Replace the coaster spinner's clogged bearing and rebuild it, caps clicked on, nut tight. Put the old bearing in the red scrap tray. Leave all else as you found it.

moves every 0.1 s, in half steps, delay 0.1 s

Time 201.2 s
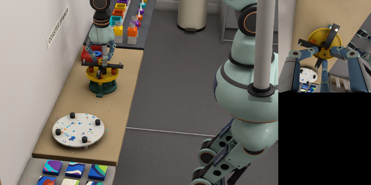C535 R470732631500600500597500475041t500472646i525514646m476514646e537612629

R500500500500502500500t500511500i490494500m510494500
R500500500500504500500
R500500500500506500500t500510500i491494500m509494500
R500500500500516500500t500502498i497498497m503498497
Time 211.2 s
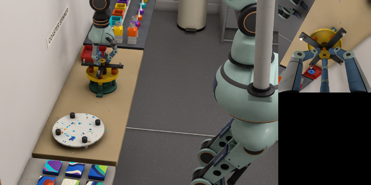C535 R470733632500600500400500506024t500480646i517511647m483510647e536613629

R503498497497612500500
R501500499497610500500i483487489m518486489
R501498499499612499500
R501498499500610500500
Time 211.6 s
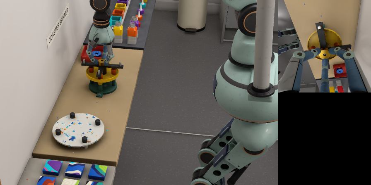C535 R470733632500600500437500578024t500480646i518511647m484511646e536613629

R500500497500610500500
R500498497499610501500
R500498497497612500500
R500500497499612499500
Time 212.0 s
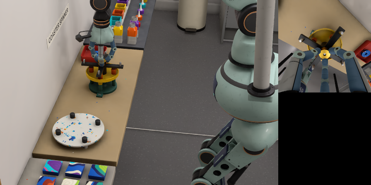C535 R471733632500600500515500599024t500480646i518511647m484511646e536612629

R500500497500610500500i481488489m516485489
R500498497500612500500
R499498499500612500500
R499500499500604500500
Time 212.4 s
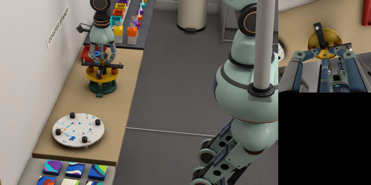C535 R471733632500600500582500557024t500479647i518510647m484510646e536612629

R500498500500566500500
R500498500500524500500
Rt500514494i484490492m513486492
Rt500511495i487491493m510488493
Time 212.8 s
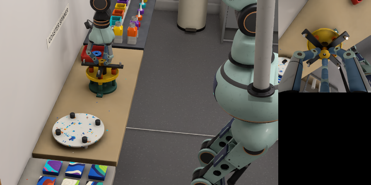C535 R471733631500600500598500520024t500479647i518510647m484510646e536612629

Rt500509496i490493495m508492495
Rt500503499i496498499m503497499
R500500500500496500500t500499500i501501500m500501500
R500500500500488500500t500497500i503501500m498502500
R500500500500472500500t500496499i504502499m496502499
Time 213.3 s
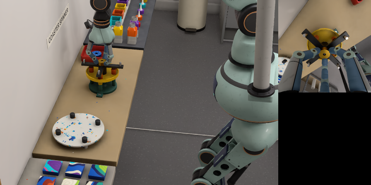C535 R471733631500600500598500521027t500478647i519511647m483511647e537612629

R500500500500440500500t500493499i506503499m492504499
R500500500500408500500t500495500i504502500m494503500
R500500500500394500500t500498500
R500500500501390501500
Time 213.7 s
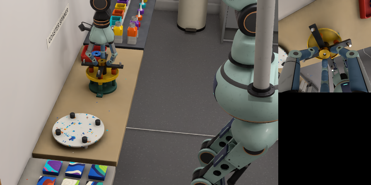C535 R471733631500600500580500559040t500471646i524514646m476514646e536612629

R500500500501392501500
R500500500500392500500
R500500500500392500500
R500500500500390500500
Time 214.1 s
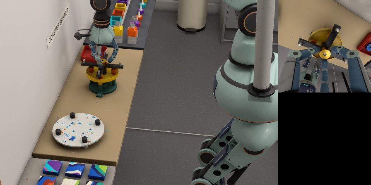C535 R471733631500600500512500599041t500471646i525514647m476515646e537612629

R500500500501390501500
R500500500501392501500
R500500500501390501500
R500500500500390500500
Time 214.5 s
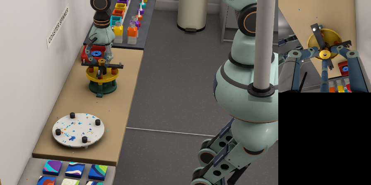C535 R471733631500600500436500577041t500471646i525514647m476515646e537612629

R500500500500390500500
R500500500501390501500
R500500500501390501500
R500500500503390500500
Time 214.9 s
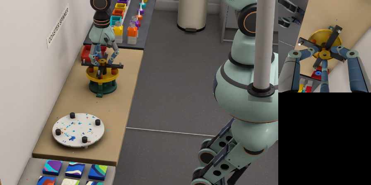C535 R471733631500600499400500506041t500471646i525514647m476515646e537612629

R500500500503392500500
R500500500500392500500
R500500500500392500500
R500500500501390501500
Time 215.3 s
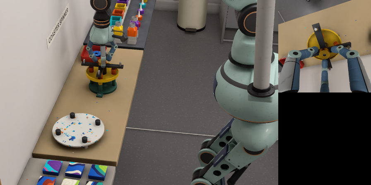C535 R471733631500600500428500431041t500471646i525514647m476515646e537612629

R500500500501388501500
R500500500501390501500
R500500500501390501500
R500500500503392500500
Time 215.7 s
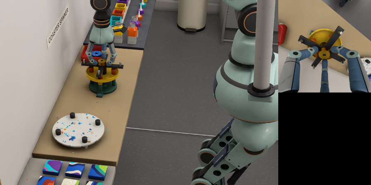C535 R471733631500600500502500400041t500471646i525514647m476515646e537612629

R500500500503390500500
R500500500500392500500
R500500500500392500500
R500500500501398501500
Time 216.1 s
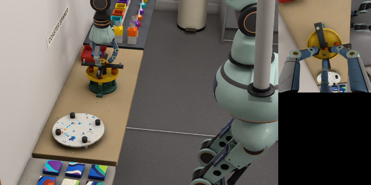C535 R471733631500600500574500433041t500471646i525514647m476515646e537612629

R500500500501434501500
hold
hold
hold
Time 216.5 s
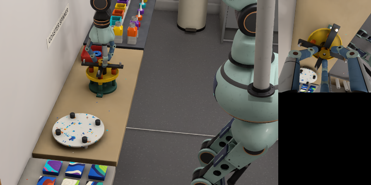C535 R471733631500600500597500476041t500471646i525514647m476515646e537612629

R500500500500500500500
Rt500505500i494497500m505497500
Rt500511500i489494500m510494500
Rt500511500i489494500m510494500
Rt500502499i496498498m503498498
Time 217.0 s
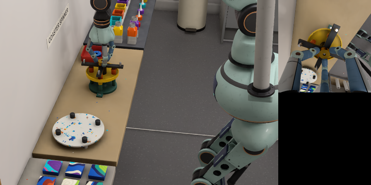C535 R470733632500600500597500476028t500477647i519511647m481511647e537612629

Rt500509494i487492491m512493492
Rt500519489i477486483m523487484
Rt500523488i473485481m526485482
hold
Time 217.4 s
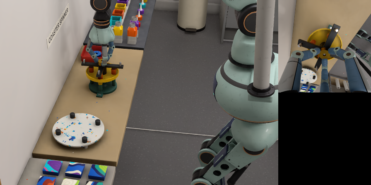C535 R470733632500600500597500476024t500478645i517509645m483510645e537612629

R501498499500502500500t500521489
R501498499500510500500
R501498499499524499500
R501498499499554499500
R501498499499584499500
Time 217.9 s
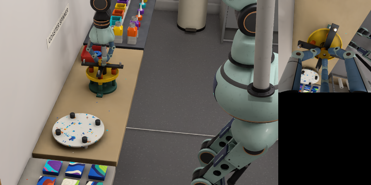C535 R470733632500600500595500468024t500479645i518509645m483510645e536613629

R501498499500600500500
R501498499500600500500m523484484
R501496499499600499500
R500496500499600499500
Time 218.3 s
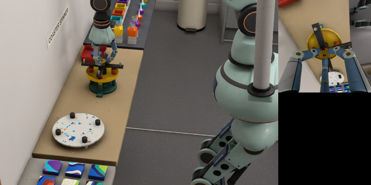C535 R470733631500600500553500415024t500479645i518508645m484511645e536612629

R500498500499602499500i473488483
R501496499500600500500
R501496499500602500500
R501498499497602500500
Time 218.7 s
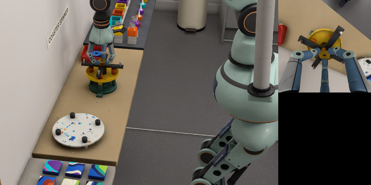C535 R470733631500600500482500402024t500479645i517508645m483511645e536613629

R501496499497600500500
R501496499499602499500m524483483
R501496499499600499500
R501496499500600500500
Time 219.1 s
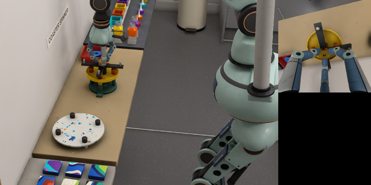C535 R470733631500600500419500441024t500479645i517509645m483511645e536613629

R503496500500602500500
R503496500497594500500
R501496499497574500500
R501496499500550500500
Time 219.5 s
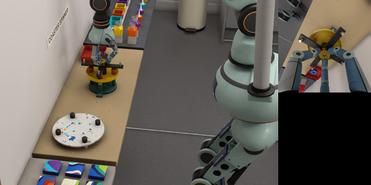C535 R470733631500600500401500510024t500479645i517509645m483511645e536613629

R501496499500540500500i472489482m523481483
R501496499500538500500
R501496499500538500500i471491482m522479483
R501496499500538500500
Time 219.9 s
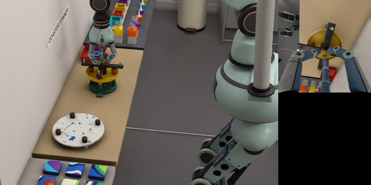C535 R470733632500600500409500543024t500480645i518507645m485513645e536613629

R501496499499532501500i470492482m521477482
R501496499499524501500
R503496500500516500500
R501496499500512500500i469494481m520475482
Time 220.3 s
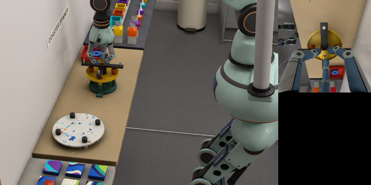C535 R470733631500600500421500562023t500481644i519506645m485514645e536613629

R501496499500510500500
R503496500500508500500i468495481m519474482
R503496500500508500500
R503496500500508500500i468496482m519473482
